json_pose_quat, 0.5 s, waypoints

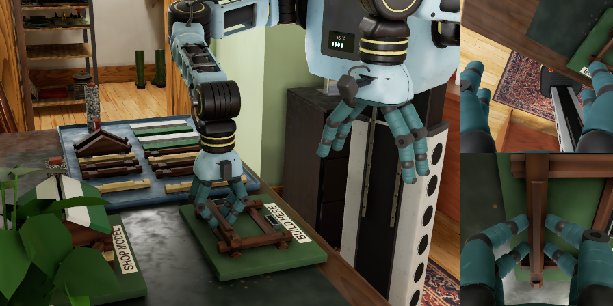R 500 -36 54, -1 1 -100, -90 44 2, 14, tips 19 -14 130, 19 15 130, -19 15 130, -19 -15 130. L 508 264 254, 0 0 -100, 0 -100 0, 112, tips 19 66 131, 19 -66 131, -19 -66 131, -19 66 131. Base. Camera 1165 617 527, -68 -64 -35, -69 72 1
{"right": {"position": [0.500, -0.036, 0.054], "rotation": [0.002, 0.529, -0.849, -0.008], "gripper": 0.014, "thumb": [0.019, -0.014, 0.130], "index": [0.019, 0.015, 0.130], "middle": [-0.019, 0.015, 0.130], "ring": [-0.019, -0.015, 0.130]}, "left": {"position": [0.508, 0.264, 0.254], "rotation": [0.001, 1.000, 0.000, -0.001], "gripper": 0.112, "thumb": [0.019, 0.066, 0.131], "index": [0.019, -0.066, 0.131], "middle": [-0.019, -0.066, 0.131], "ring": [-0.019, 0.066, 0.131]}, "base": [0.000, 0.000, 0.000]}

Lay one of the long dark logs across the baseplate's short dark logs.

{"right": {"position": [0.500, -0.037, 0.044], "gripper": 0.013, "thumb": [0.019, -0.015, 0.130], "index": [0.019, 0.017, 0.130], "middle": [-0.019, 0.017, 0.130]}}
